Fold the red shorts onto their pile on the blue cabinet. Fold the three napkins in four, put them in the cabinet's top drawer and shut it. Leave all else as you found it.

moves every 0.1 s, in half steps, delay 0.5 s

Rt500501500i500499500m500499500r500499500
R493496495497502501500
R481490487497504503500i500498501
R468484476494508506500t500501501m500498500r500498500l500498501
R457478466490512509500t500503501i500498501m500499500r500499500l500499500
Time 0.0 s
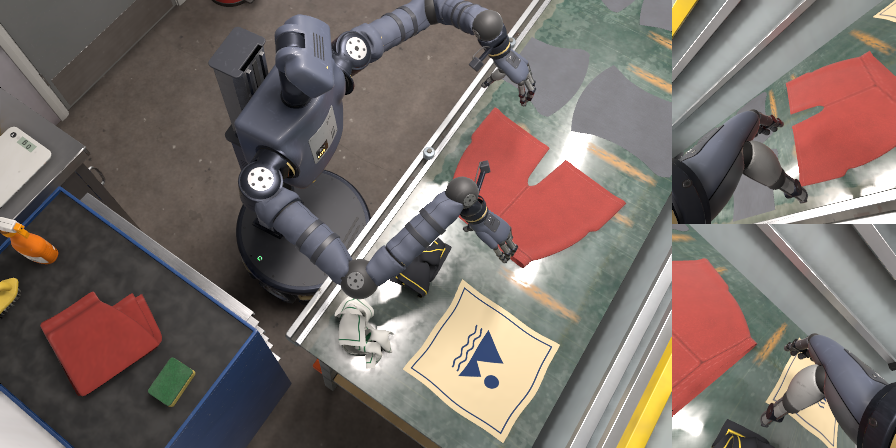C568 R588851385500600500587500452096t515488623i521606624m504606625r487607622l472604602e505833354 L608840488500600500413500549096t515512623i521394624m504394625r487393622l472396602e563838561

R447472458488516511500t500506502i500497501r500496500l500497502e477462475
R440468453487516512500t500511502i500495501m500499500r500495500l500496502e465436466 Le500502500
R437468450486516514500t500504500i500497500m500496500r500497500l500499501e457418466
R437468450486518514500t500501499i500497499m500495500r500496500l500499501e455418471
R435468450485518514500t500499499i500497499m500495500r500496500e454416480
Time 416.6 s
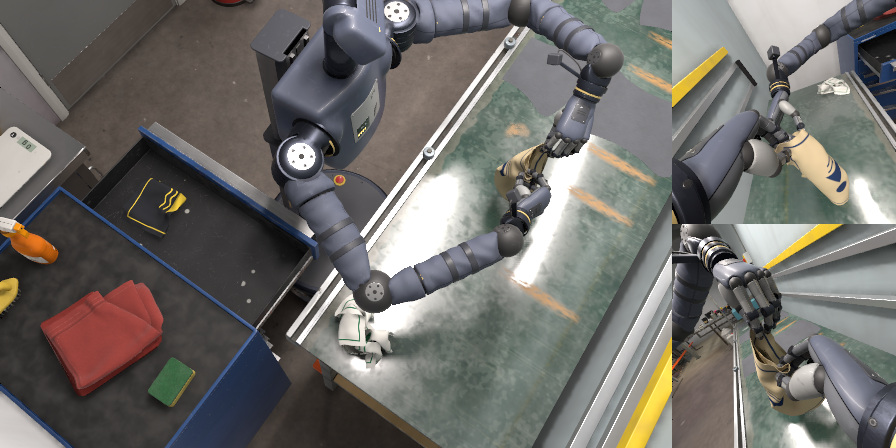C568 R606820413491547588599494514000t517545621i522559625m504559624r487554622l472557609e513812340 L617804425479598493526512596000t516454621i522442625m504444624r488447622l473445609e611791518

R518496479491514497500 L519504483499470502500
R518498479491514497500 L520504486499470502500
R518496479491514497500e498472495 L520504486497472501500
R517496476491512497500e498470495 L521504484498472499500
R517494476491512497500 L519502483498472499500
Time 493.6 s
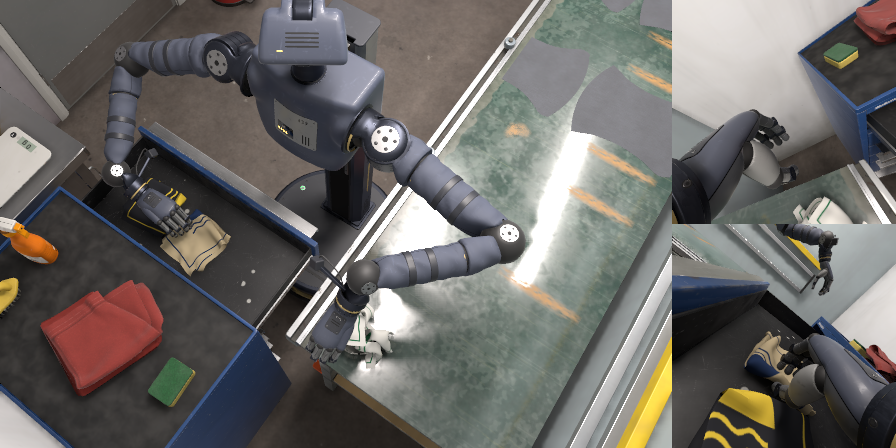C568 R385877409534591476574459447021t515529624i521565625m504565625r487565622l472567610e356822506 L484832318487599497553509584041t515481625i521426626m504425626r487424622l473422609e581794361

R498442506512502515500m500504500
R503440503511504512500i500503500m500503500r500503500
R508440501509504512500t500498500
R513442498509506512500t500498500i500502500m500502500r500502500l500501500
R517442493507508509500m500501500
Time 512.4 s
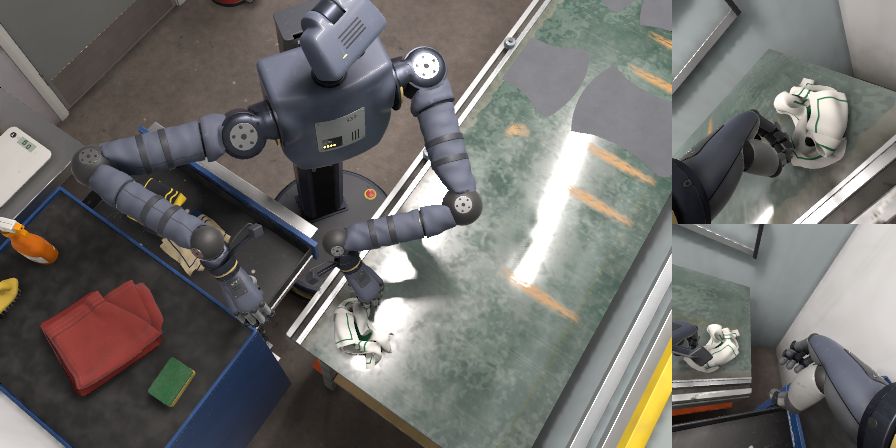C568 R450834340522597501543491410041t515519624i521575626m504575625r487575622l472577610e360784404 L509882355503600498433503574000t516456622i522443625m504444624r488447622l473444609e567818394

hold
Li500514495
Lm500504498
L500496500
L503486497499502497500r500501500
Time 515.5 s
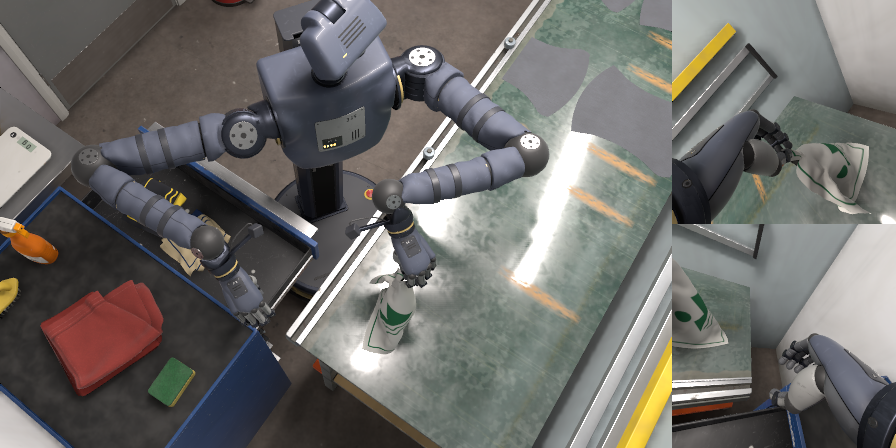C568 R450834340522597501543491410041t515519624i521575626m504575625r487575622l472577610e360784404 L534821351506599489453513587000t516455622i521443625m504445624r488448622l473445609e595778406

L540456512502510501500
L542458513502512501500
L542462513502510501500
L538466511504508501500
L533472509502508501500
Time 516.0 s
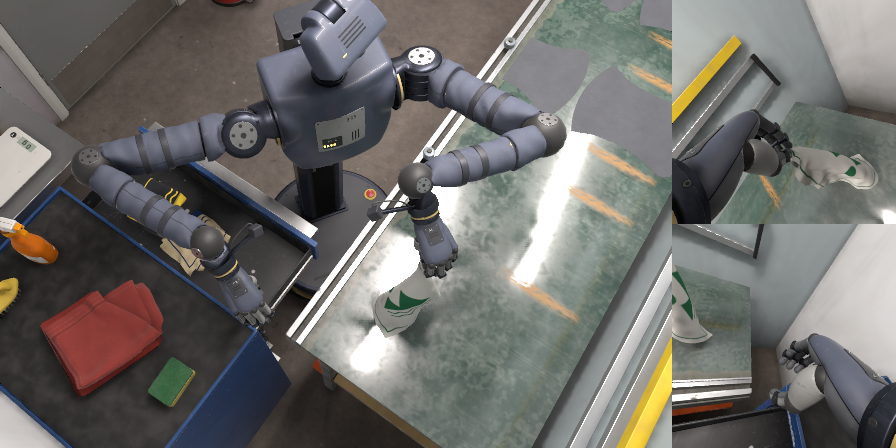C568 R450834340522597501543491410041t515519624i521575626m504575625r487575622l472577610e360784404 L542810353505599490460511591000t516455622i521443625m504445624r488448622l473445609e604773416

L525478507502506501500l500501500
L515486505502504501500
L506494502500502500500
hold
hold
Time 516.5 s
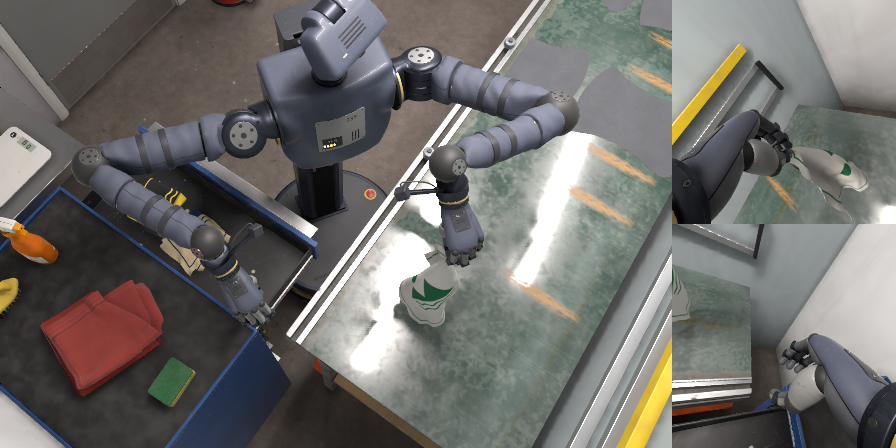C568 R450834340522597501543491410041t515519624i521575626m504575625r487575622l472577610e360784404 L554798356503600492470509595000t516455622i521442625m504445624r488448622l473445609e612771427

hold
hold
hold
hold
hold
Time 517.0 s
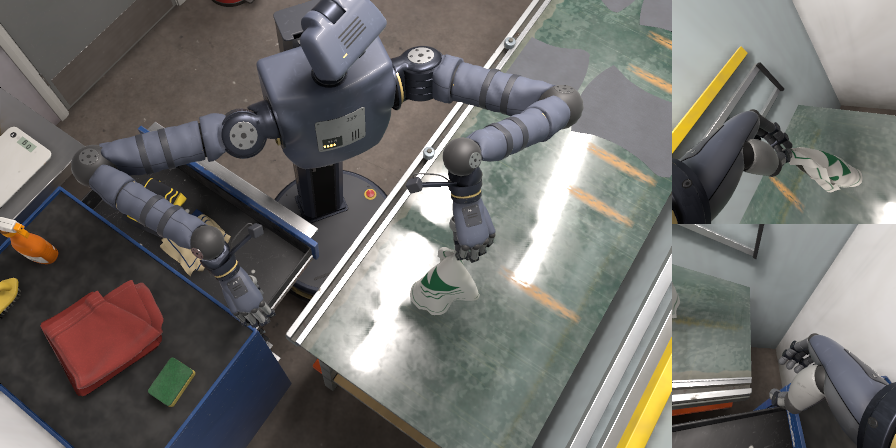C568 R450834340522597501543491410041t515519624i521575626m504575625r487575622l472577610e360784404 L558795358502600492473508596000t516455622i521442625m504445624r488448622l473446609e614772430

hold
hold
hold
hold
hold
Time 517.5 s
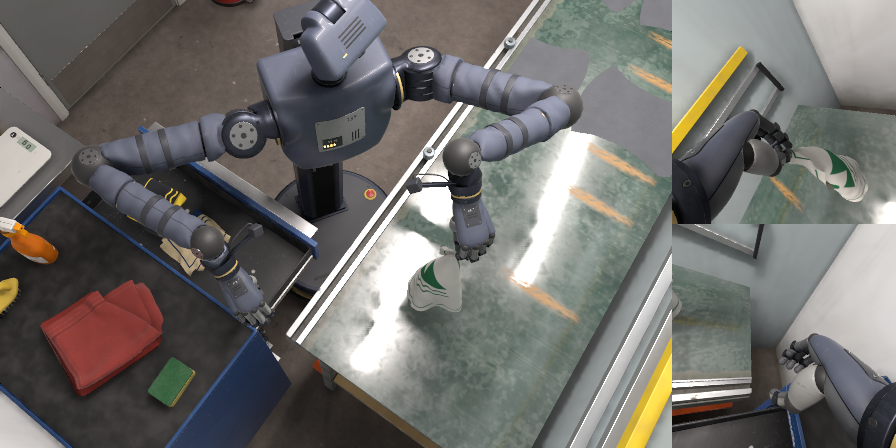C568 R450834340522597501543491410041t515519624i521575626m504575625r487575622l472577610e360784404 L558795358502600492473508596000t516455622i521442625m504445624r488448622l473446609e614772430

hold
hold
hold
hold
hold
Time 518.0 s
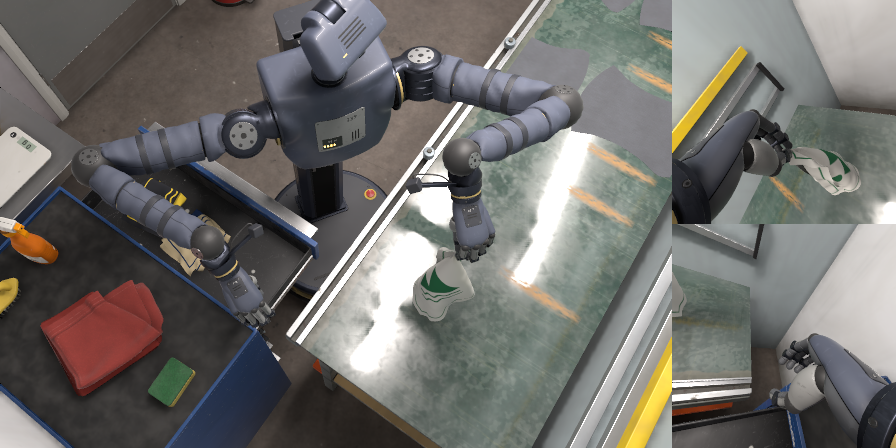C568 R450834340522597501543491410041t515519624i521575626m504575625r487575622l472577610e360784404 L558795358502600492473508596000t516455622i521442625m504445624r488448622l473446609e614772430

hold
hold
hold
hold
hold
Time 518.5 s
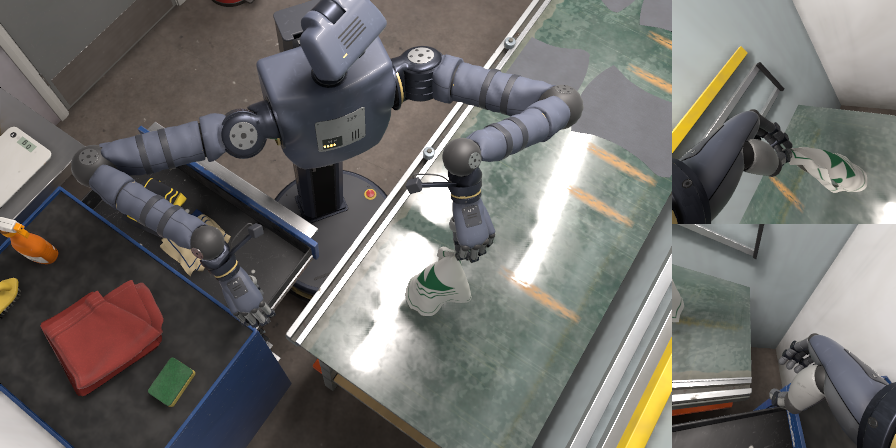C568 R450834340522597501543491410041t515519624i521575626m504575625r487575622l472577610e360784404 L558795358502600492473508596000t516455622i521442625m504445624r488448622l473446609e614772430

hold
hold
hold
hold
hold
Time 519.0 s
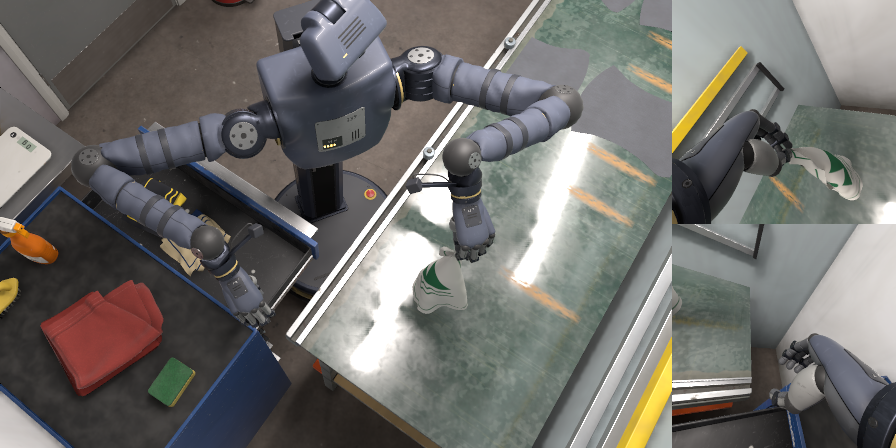C568 R450834340522597501543491410041t515519624i521575626m504575625r487575622l472577610e360784404 L558795358502600492473508596000t516455622i521442625m504445624r488448622l473446609e614772430

hold
hold
hold
hold
hold
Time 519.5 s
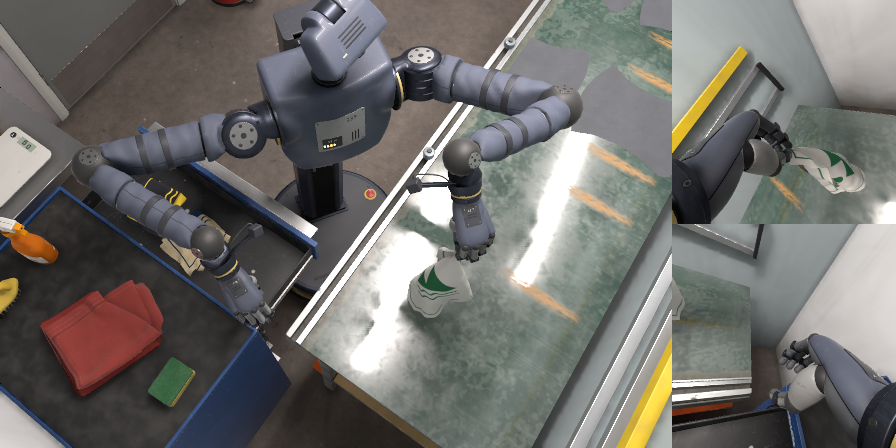C568 R450834340522597501543491410041t515519624i521575626m504575625r487575622l472577610e360784404 L558795358502600492473508596000t516455622i521442625m504445624r488448622l473446609e614772430

hold
hold
hold
hold
hold
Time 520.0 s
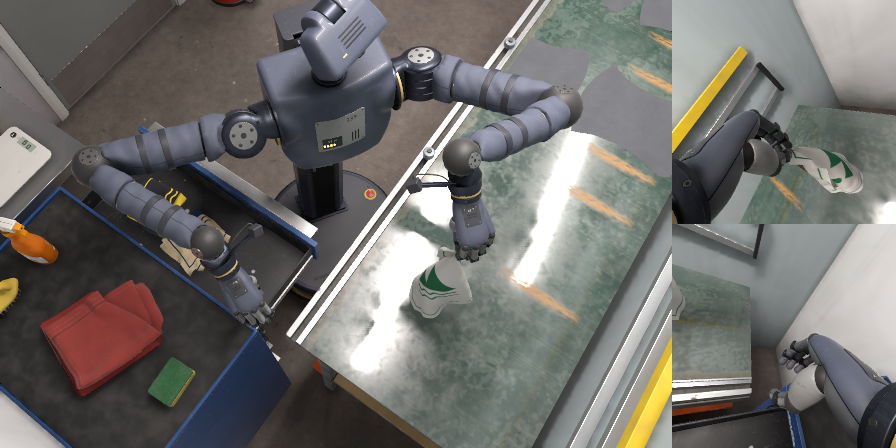C568 R450834340522597501543491410041t515519624i521575626m504575625r487575622l472577610e360784404 L558795358502600492473508596000t516455622i521442625m504445624r488448622l473446609e614772430

hold
hold
hold
hold
hold
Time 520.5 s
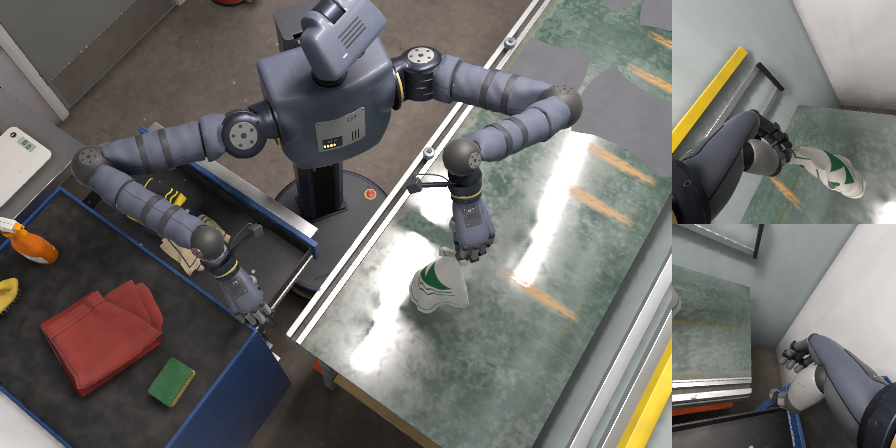C568 R450834340522597501543491410041t515519624i521575626m504575625r487575622l472577610e360784404 L558795358502600492473508596000t516455622i521442625m504445624r488448622l473446609e614772430

hold
hold
hold
hold
hold
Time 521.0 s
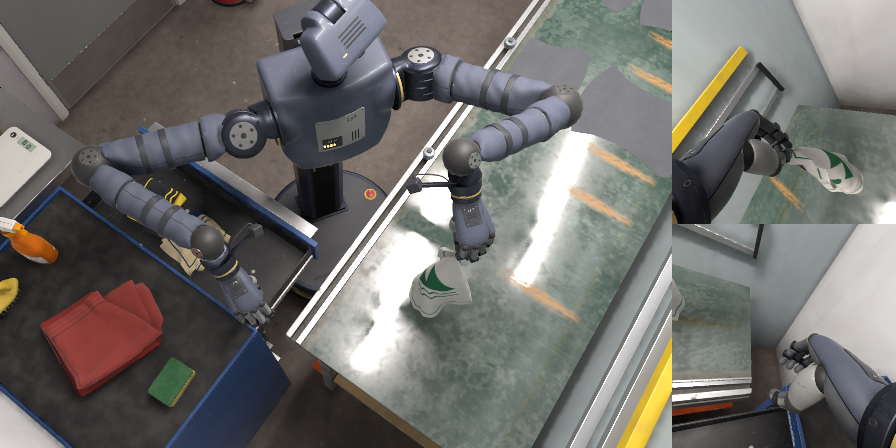C568 R450834340522597501543491410041t515519624i521575626m504575625r487575622l472577610e360784404 L558795358502600492473508596000t516455622i521442625m504445624r488448622l473446609e614772430

hold
hold
hold
hold
hold
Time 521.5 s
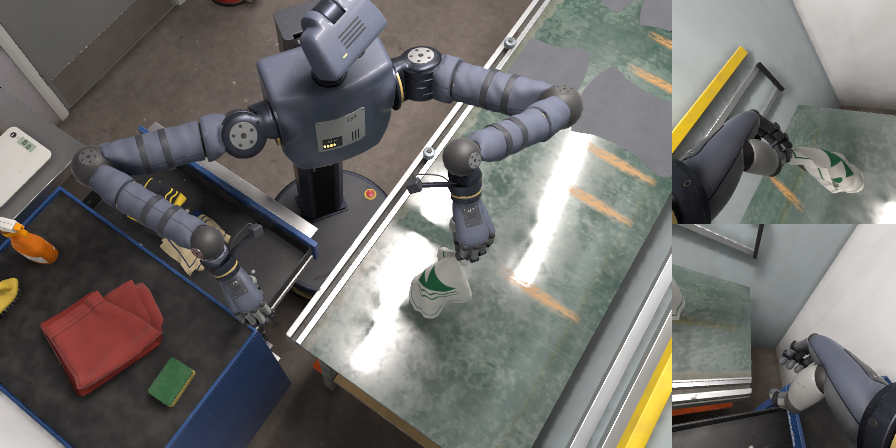C568 R450834340522597501543491410041t515519624i521575626m504575625r487575622l472577610e360784404 L558795358502600492473508596000t516455622i521442625m504445624r488448622l473446609e614772430

hold
hold
hold
hold
hold
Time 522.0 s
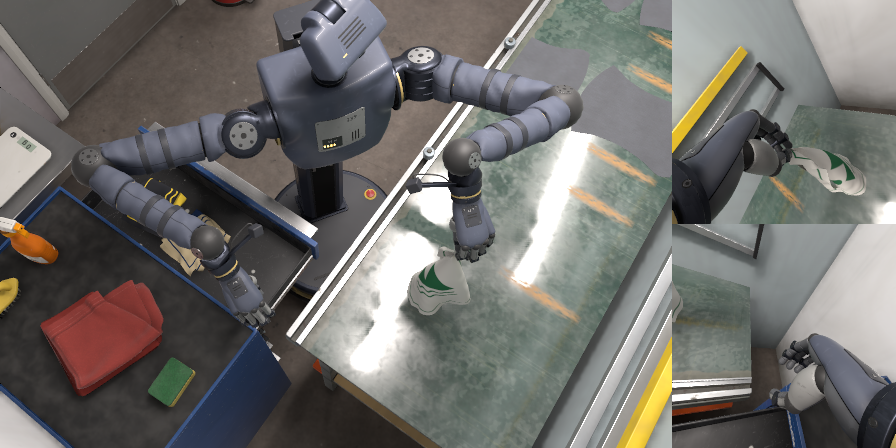C568 R450834340522597501543491410041t515519624i521575626m504575625r487575622l472577610e360784404 L558795358502600492473508596000t516455622i521442625m504445624r488448622l473446609e614772430

hold
hold
hold
hold
hold
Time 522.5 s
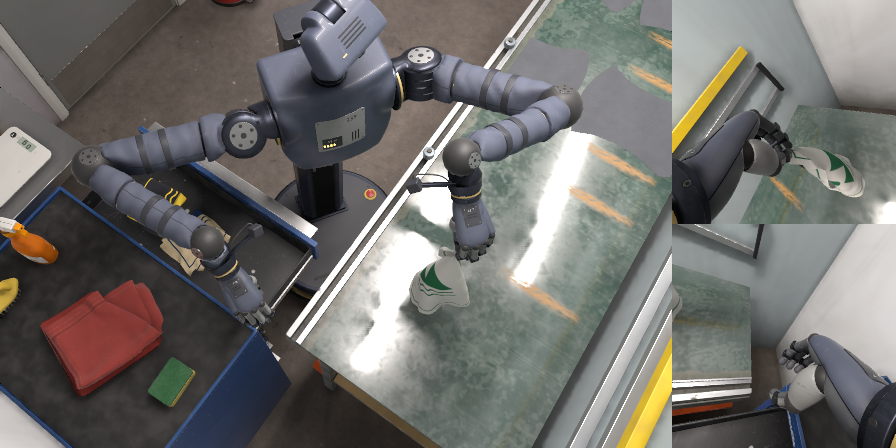C568 R450834340522597501543491410041t515519624i521575626m504575625r487575622l472577610e360784404 L558795358502600492473508596000t516455622i521442625m504445624r488448622l473446609e614772430

B500500502
B500500509
B500500521
B500500534
L504500501 B500500545
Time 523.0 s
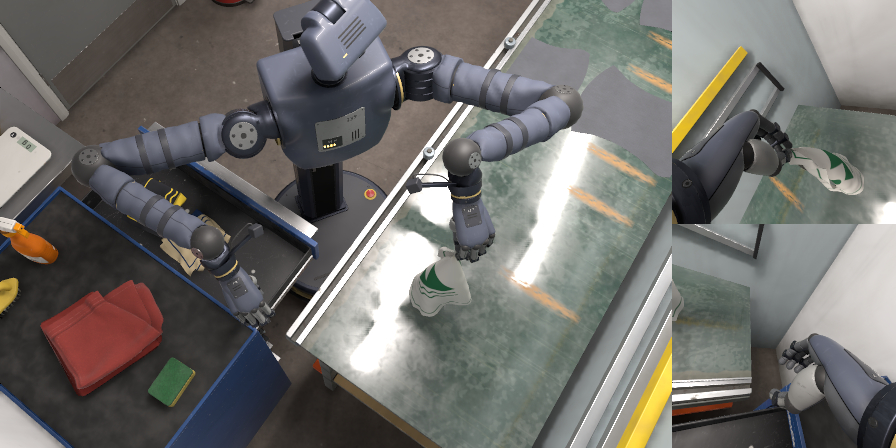C568 R450834340522597501543491410041t515519624i521575626m504575625r487575622l472577610e360784404 L558795358502600492473508596000t516455622i521442625m504445624r488448622l473446609e614772430

R504500499 L505500504 B500500555
B500500564
R502500501 B500500571
R501498503 B500500575
B500500576
